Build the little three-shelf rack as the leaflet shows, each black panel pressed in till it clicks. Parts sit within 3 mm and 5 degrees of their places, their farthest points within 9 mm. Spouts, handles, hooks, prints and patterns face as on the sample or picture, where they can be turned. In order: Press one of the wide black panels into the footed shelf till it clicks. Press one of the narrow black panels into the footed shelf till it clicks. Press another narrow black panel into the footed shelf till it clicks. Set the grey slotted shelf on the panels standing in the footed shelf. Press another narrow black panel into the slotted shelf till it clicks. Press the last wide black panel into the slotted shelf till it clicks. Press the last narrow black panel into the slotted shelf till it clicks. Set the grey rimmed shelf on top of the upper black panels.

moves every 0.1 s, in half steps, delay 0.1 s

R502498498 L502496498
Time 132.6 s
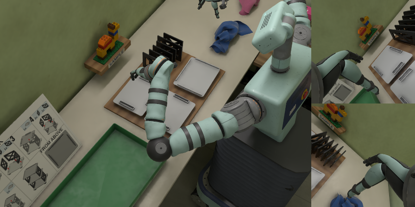C554 R562797590500600500422500562080t513490603i518589604m503590605e650759606 L491808495500600500578500437080t513510603i518411604m503410605e507795412

B500503504
B498510516
R500496496 B496520531
L497500490 B494529544
B492536555
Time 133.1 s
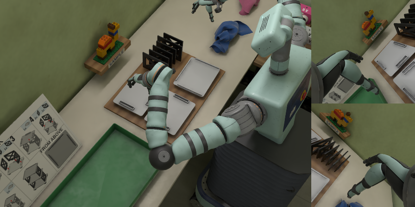C554 R553797582500600499418500557080t513490603i518589604m503590605e641759603 L488807481500600499582500443080t513510603i518411604m503410605e508795402

B491541564
B490544568
B490544569
B490542566
B491537559
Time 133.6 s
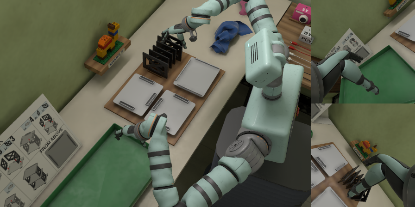C554 R519797535500600500406500535080t513490603i518589604m503590605e601759580 L481808422500600500594500465080t513510603i518411604m503410605e520795354

B493531550
B495523537
B497514522
hold
hold
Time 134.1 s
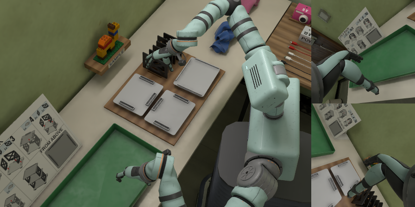C554 R506797506500600500402500521080t513490603i518589604m503590605e578759560 L485808388500600500598500479080t513510603i518411604m503410605e535795323

hold
hold
hold
hold
hold
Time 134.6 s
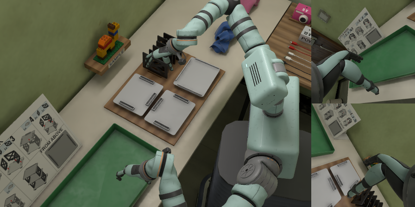C554 R506797507500600500402500521080t513490603i518589604m503590605e577759560 L485808390500600500598500479080t513510603i518411604m503410605e536795323

hold
R501500506500504500500t500501500i500499500m500499500
R501504510500512500500t500506501i500494501m500493500
R500510520500524502500t500511501i500489501m500488500
R499516530502536502500t500515501i500486501m500488500
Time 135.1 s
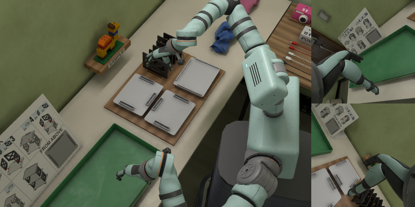C554 R506798509500600500404500528079t513493604i518585605m503585605e577759560 L485808390500600500598500479080t513510603i518411604m503410605e536795323

R500522540502546502500t500513500i500488500m500488500
R498526544502552502500t500511500i500489500m500488500
R498528546502554502500t500512500i500490500m500488500
R498526546502554502500t500513500i500488500m500488500
R498526546502554502500t500511500i500488500m500488500
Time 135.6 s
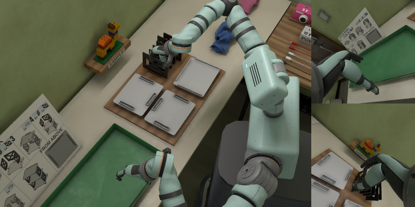C554 R505805521499600501427498568040t513513605i518566606m503566605e575760559 L485808390500600500598500479080t513510603i518411604m503410605e536795323

R496526546504554502500t500510500i500488500m500488500
R498528546504554500500t500506500i500494500m500495500
R498528546504554500500t500504500i500496500m500495500e475496484
R498526546504554502500t500500499m500499500e474486477
R496526546504554502500t501509498i500493498m500495499e472486475
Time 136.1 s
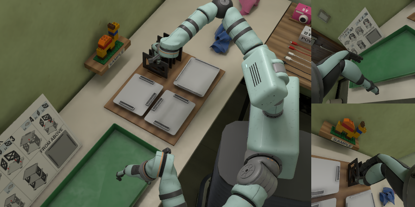C554 R503814534499600504471496596016t513524605i518553606m503554606e570760556 L485808390500600500598500479080t513510603i518411604m503410605e536795323

R498526546502554500500t500502500i500499500m500499500e470496477
R498526546502554500500t500506499i500496499m500497499e472506481
R498526546504554500500t499498500i500503500m500501500e468510479
R496528546504552498500t500498500e466516479
R496528544502548500500t500497501
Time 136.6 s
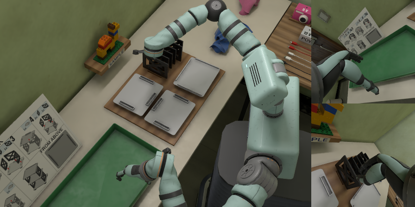C554 R502822547502600507523493597009t513528604i518550605m503551605e562759551 L485808390500600500598500479080t513510603i518411604m503410605e536795323

R498532538502544500500
R499532528502534500500
R500530518502520500500
R503520508502508500500
R504510502
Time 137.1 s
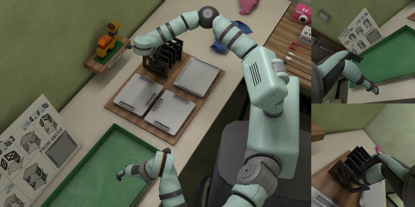C554 R501831555505600507552491585013t513526605i518552605m503552605e556766547 L485808390500600500598500479080t513510603i518411604m503410605e536795323

hold
hold
hold
R500498500
R502498500
R504502500
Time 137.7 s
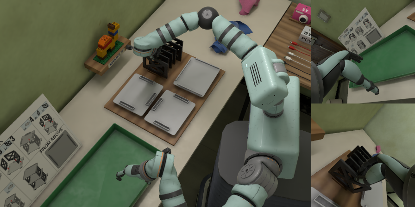C554 R501832555505600507553491585013t513526605i518552605m503552605e556767547 L485808390500600500598500479080t513510603i518411604m503410605e536795323

R506506503500502502500
R508512505
R510516505
R508516505
R504514502
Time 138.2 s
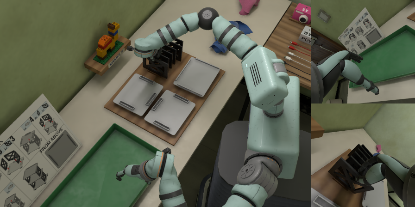C554 R502835556504600507553492584013t513526605i518552605m503552605e556769548 L485808390500600500598500479080t513510603i518411604m503410605e536795323

R502512500
R502508500
hold
hold
hold
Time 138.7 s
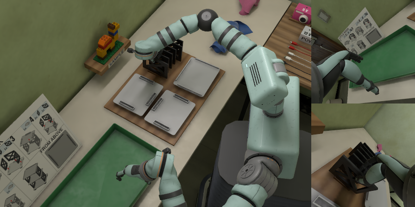C554 R502839556504600507553492584013t513526605i518552605m503552605e556771549 L485808390500600500598500479080t513510603i518411604m503410605e536795323

hold
hold
R504494500
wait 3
Rt500506500i500496500m500495500
hold
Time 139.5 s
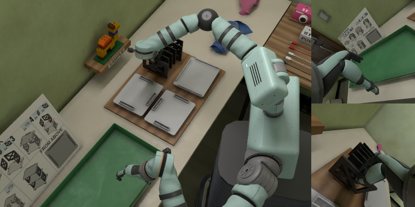C554 R502838556504600507553492584013t513526605i518552605m503552605e556771549 L485808390500600500598500479080t513510603i518411604m503410605e536795323

Rt500506500m500495500
Rt500505500i500496500m500495500
Rt500500499m500500499
Rt500502499i500499500m500499499
Rt501508498i500498499m500497499
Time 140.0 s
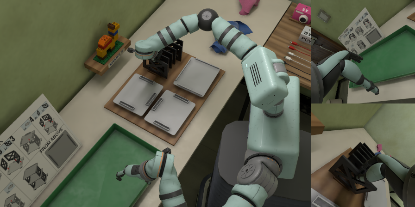C554 R502838556504600507553492584005t513530605i518547605m503548605e556771549 L485808390500600500598500479080t513510603i518411604m503410605e536795323

Rt501514496i499495498m500495499
Rt501516495i499493497m500494498
Ri499492497
R504494500m501493497
R504492500
R502480498
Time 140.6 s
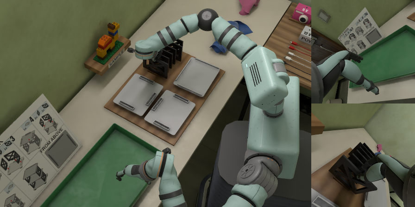C554 R503838556504600507553492584002t512533605i517548605m503547606e556770549 L485808390500600500598500479080t513510603i518411604m503410605e536795323

R502464498
R502452496500504500500
R503444490500508500500
R504450482498516498500
R504468474498524498500
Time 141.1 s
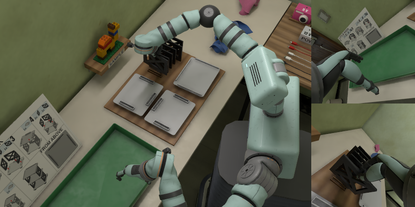C554 R503829555504600507556492583002t513533605i517548605m504547606e557764548 L485808390500600500598500479080t513510603i518411604m503410605e536795323

R503482468498530498500
R503492464498534498500
R504494462498536498500e473500467
R506496462498538498500e477498468
R506496462498536500500e477502472
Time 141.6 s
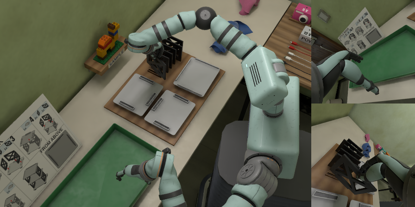C554 R503824546508600504577492563002t513533605i517548605m504547606e552762541 L485808390500600500598500479080t513510603i518411604m503410605e536795323

R506496462498536500500
R507494465498536498500
R507496465498536498500
R506496462498536500500e488504483
R506498462498536500500e489504485
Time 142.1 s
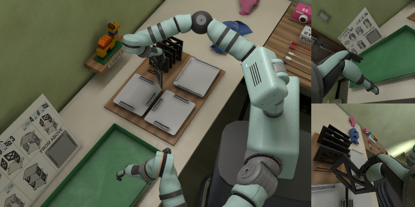C554 R504824535509600499594491533002t513533605i517548605m504547606e548763536 L485808390500600500598500479080t513510603i518411604m503410605e536795323

R505496464498536500500e491506489
R507496465496536500500e494508495
R508496463496534500500e496514502
R508498463496534500500e499522510
R507498465498536500500e503522514
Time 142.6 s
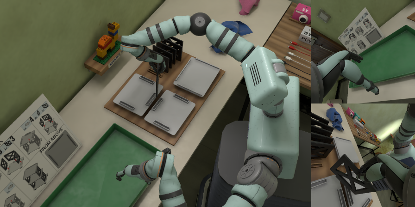C554 R505823525509599494600491499002t513533605i517548605m504547606e547764535 L485808390500600500598500479080t513510603i518411604m503410605e536795323

R507496465498536502500
R508496463498536502500
R508496463496536500500
R507498465496534500500
R507502471498532502500
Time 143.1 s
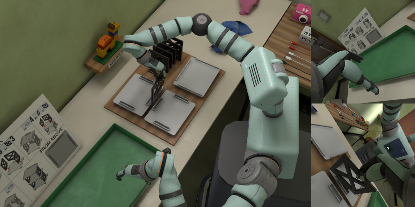C554 R506823514505599490594491466002t513533605i517548605m504547606e549770541 L485808390500600500598500479080t513510603i518411604m503410605e536795323

R504510476498526502500
R503516484498516500500
R505516492498508500500
R504512498
R504506500
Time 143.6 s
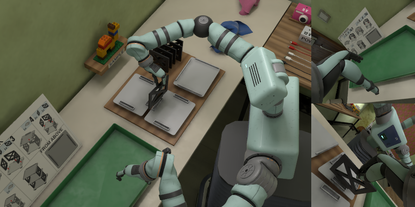C554 R506827508502599488585491448002t513533605i517548605m504547606e552777546 L485808390500600500598500479080t513510603i518411604m503410605e536795323

hold
hold
hold
R502498500
hold
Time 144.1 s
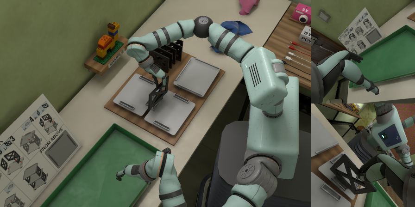C554 R506828508502599487585491448002t513533605i517548605m504547606e552778546 L485808390500600500598500479080t513510603i518411604m503410605e536795323

hold
hold
R504498498500498500500
R504498498500494502500t500514495
R502500498500492502500
R502500496500494502500
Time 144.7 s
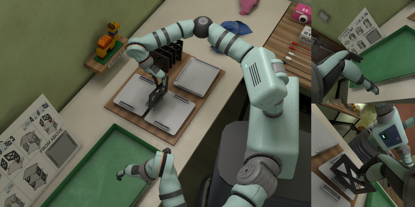C554 R506828508502599487586492450002t513533605i517548605m504547606e552778545 L485808390500600500598500479080t513510603i518411604m503410605e536795323

R502500496502494504500
R502500498502494504500
R504504500
R504508500502498498500
R502506500504500496500
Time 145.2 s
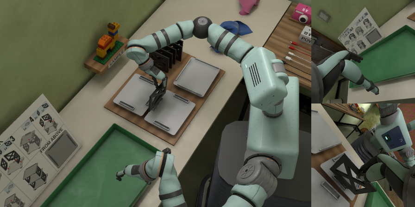C554 R506830507501599488589494454002t513533605i517548605m504547606e551778545 L485808390500600500598500479080t513510603i518411604m503410605e536795323

R502502498504500496500
R500502496506500497500
R499502494508500497500
R497502492506500497500
R499504492504500496500
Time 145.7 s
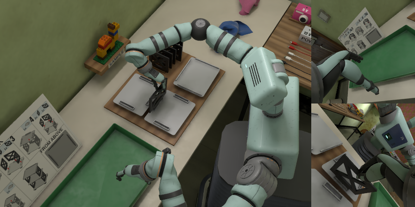C554 R506832507504600493589493454002t513533605i517548605m504547606e549778542 L485808390500600500598500479080t513510603i518411604m503410605e536795323

R500502496
R502498498
hold
hold
R504502500t500516493i500490496m500493496
R504510500t500517493i500489496m500492496
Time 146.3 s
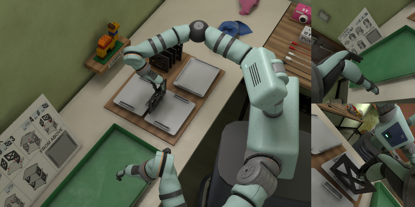C554 R505833506506600495588493454002t513533605i517548605m504547606e547778540 L485808390500600500598500479080t513510603i518411604m503410605e536795323

R502512500
R502514500m500493497
hold
hold
R502504500t502519492
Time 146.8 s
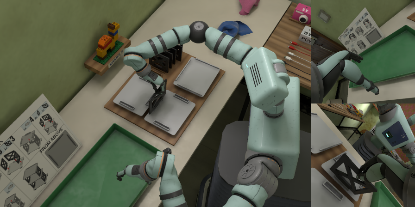C554 R505834506506600495588493454001t513532605i518547605m503546605e547779540 L485808390500600500598500479080t513510603i518411604m503410605e536795323

R502498500
R502498500
hold
hold
R504496500
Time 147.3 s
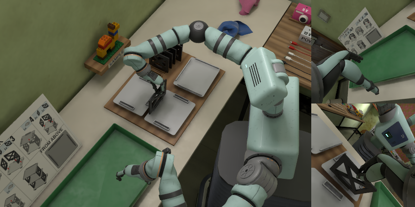C554 R505834506506600495588493454001t513533605i518547605m503546606e547779540 L485808390500600500598500479080t513510603i518411604m503410605e536795323

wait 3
Rt501511496i499494497m501496498
Rt500502500i500499500m500499500
R502498500t500499500i500501500m500501500
Rt500499500i500501500m500502500
Rt500498500i500502500m500502500
Ri500503500m500503500
Rt500496500i500504500m500504500
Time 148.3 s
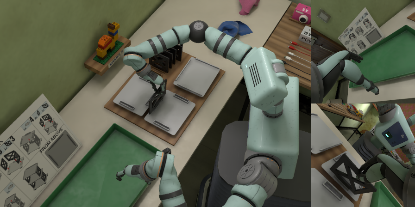C554 R505833506506600495588493454007t513530605i518550605m503549606e547779540 L485808390500600500598500479080t513510603i518411604m503410605e536795323

hold
Ri500501500m500502499
hold
R504496500
R504494500
R502486502m501500500
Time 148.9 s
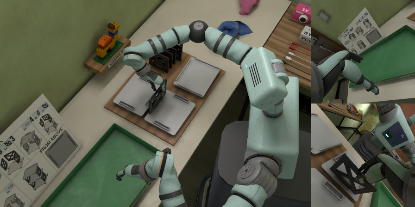C554 R505833506506600495588493454013t513526605i518553605m503553605e547779540 L485808390500600500598500479080t513510603i518411604m503410605e536795323

R502470504500498500500
R501460514500490500500
R501460530500478500500
R504470545500466500500
R505484559502454500500
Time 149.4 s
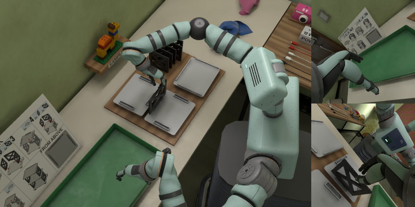C554 R504826509506600496592492462013t513526605i518552605m504553605e547772539 L485808390500600500598500479080t513510603i518411604m503410605e536795323

R505496571502448500500
R507500573502444500500
R507500575502442500500
R507502575502442498500
R507502575502444498500
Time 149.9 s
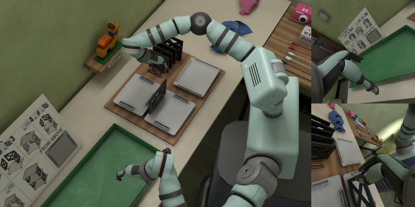C554 R505825528507600499599493509013t513526605i518552605m504553605e547763535 L485808390500600500598500479080t513510603i518411604m503410605e536795323

R507502575502444500500
R507502575502442500500
R505502575502442500500
R505504573502444502500
R506506569502448502500
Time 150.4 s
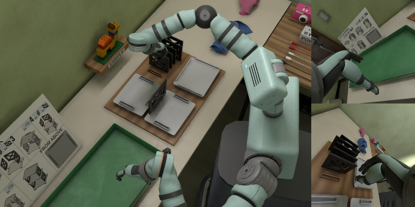C554 R506826549507600504580491559013t513526605i518552605m504553605e553757540 L485808390500600500598500479080t513510603i518411604m503410605e536795323

R507510557502456500500
R504518539502468500500
R504520524500482502500
R503514510500492500500
R502508502
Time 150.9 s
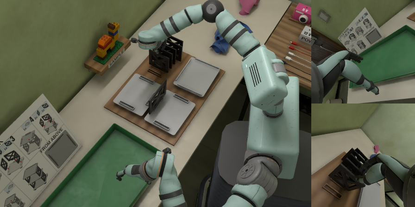C554 R507830562505600507554491583013t513526605i518552605m504553605e560757547 L485808390500600500598500479080t513510603i518411604m503410605e536795323

R502502500
R502498498500500502500
hold
R504498500
hold
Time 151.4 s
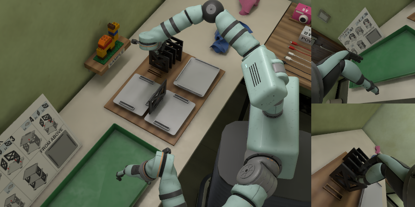C554 R507832563504600507553491584013t513526605i518552605m504553605e560758548 L485808390500600500598500479080t513510603i518411604m503410605e536795323

hold
R500502500
R500508500
R502514500500500498500
R504516502
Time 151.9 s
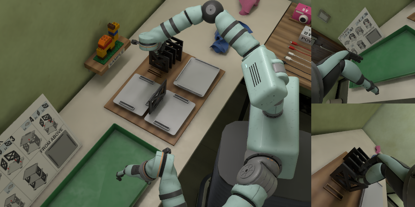C554 R507833563504600507553491584013t513526605i518552605m504553605e559759548 L485808390500600500598500479080t513510603i518411604m503410605e536795323

R502516502
R502516500
R504512500
R504506500
hold
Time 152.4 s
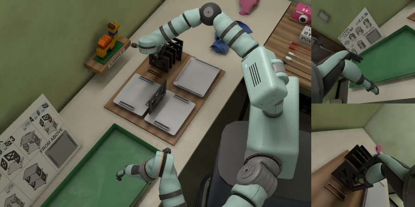C554 R507838563505600507553491584013t513526605i518552605m504553605e558762548 L485808390500600500598500479080t513510603i518411604m503410605e536795323

hold
hold
R502498500t500507499i500495500m500496500
hold
Rt500506500i500494500m500496500
Rt500504500i500494500m500495500
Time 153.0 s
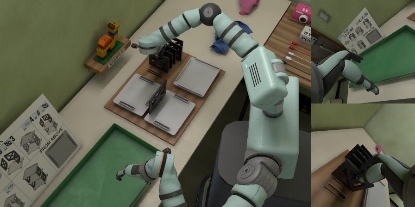C554 R507839563505600507553491584006t513531604i518549606m504550605e558762548 L485808390500600500598500479080t513510603i518411604m503410605e536795323

Rt500499500i500499500
Rt500504498i500496498m500500499
Rt501511496i500494497m500500499
Rt501516494i499491496m500498498
R502494500
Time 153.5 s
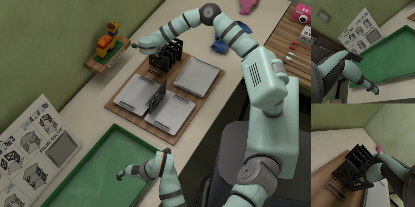C554 R507839563505600507553491584004t513531604i518547605m504548605e558762548 L485808390500600500598500479080t513510603i518411604m503410605e536795323

R502492500m500496498
R504480500
R504462500
R502442498
R502420498
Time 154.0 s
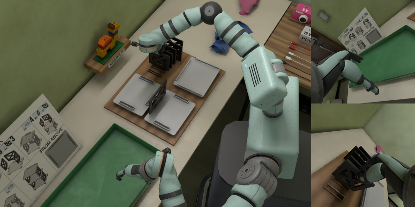C554 R507834563505600507553491584002t512532604i517547605m504548605e559760548 L485808390500600500598500479080t513510603i518411604m503410605e536795323

R502406498
R502400498
R503408488
R503422472e502468480
R501442448498500498500
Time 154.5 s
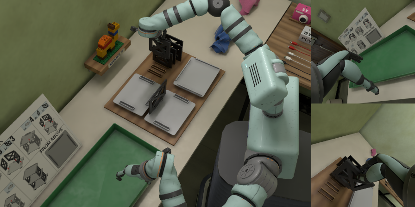C554 R507811562505600507553491584002t512532604i517547605m504548605e564746544 L485808390500600500598500479080t513510603i518411604m503410605e536795323

R501466424
R503480408498500496500
R503486402
R503488400498500498500
R504488398498500498500
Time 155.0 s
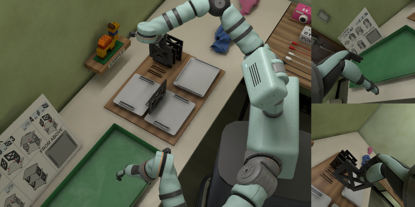C554 R507801541507600506553491584002t512532604i517547605m504548605e561740536 L485808390500600500598500479080t513510603i518411604m503410605e536795323

R503490400498500498500
R503490400496500498500
R504488398496500496500
R504488398
R503490400496500498500e471506443
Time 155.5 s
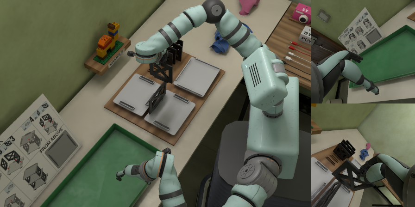C554 R507799512510599505552490585002t512532604i517547605m504548605e554737522 L485808390500600500598500479080t513510603i518411604m503410605e536795323

R503490402e473508441
R505492406496500498500
R504498410e481504428
R503512428498500498500e482512440
R505532452
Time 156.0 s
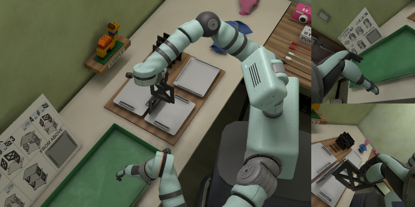C554 R508797485512599504552491585002t512532604i517547605m504548605e548737504 L485808390500600500598500479080t513510603i518411604m503410605e536795323

R504552476
R503564494
R502570502
R502572502
R504568500
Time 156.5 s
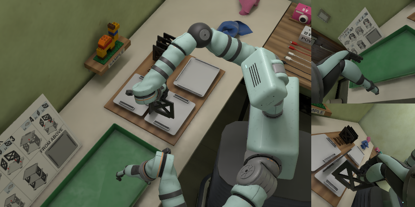C554 R508813478513599503552490585002t512532604i517547605m504548605e542747502 L484808390500600500598500479080t513510603i518411604m503410605e535795323

R504562500
R504546502
R504526502
R504510502
hold
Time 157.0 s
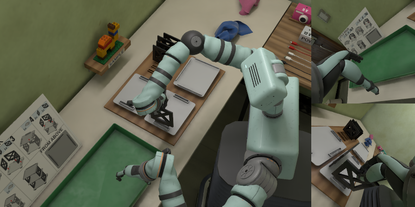C554 R508828478513599503552491585002t512532604i517547605m504548605e537758504 L484808390500600500598500479080t513510603i518411604m503410605e536795323

R502498502
hold
hold
hold
Rt503513495
hold
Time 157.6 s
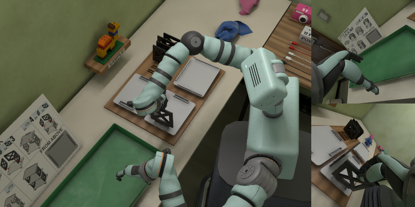C554 R508829478513599503552491585002t512532604i517547605m504548605e537758504 L485808390500600500598500479080t513510603i518411604m503410605e536795323

R504496502
hold
hold
R504500504498502500500
R504502504
R504502504500502500500
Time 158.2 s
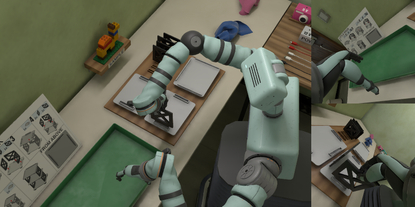C554 R508829478513599502553491585002t513533604i517547605m504548605e537758505 L485808389500600500598500479080t513510603i518411604m503410605e536795323

R504502504500502500500
R504506502500502500500
R504508500
R502506500502500504500
R502504502503500506500
